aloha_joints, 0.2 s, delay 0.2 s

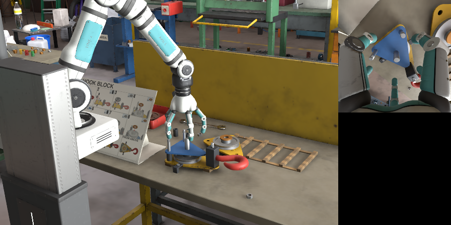R joints 27 18 125 0 36 62, 435 -193 133, 1 0 -100, 0 -100 0, 126, tips 0 -73 147, 66 -22 147, 41 57 147, -41 57 147, -67 -22 147. Torso joints 697. Base. Camera -907 -1144 833, 74 57 -35, 59 -80 -4
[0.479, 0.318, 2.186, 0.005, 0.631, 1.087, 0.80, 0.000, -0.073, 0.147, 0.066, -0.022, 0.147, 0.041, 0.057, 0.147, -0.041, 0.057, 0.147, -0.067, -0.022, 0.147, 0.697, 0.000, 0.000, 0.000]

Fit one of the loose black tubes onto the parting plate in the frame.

[0.400, 0.347, 2.035, 0.002, 0.756, 1.003, 0.62, 0.000, -0.061, 0.147, 0.049, -0.016, 0.147, 0.031, 0.042, 0.147, -0.032, 0.043, 0.147, -0.050, -0.016, 0.147, 0.697, 0.000, 0.000, 0.000]
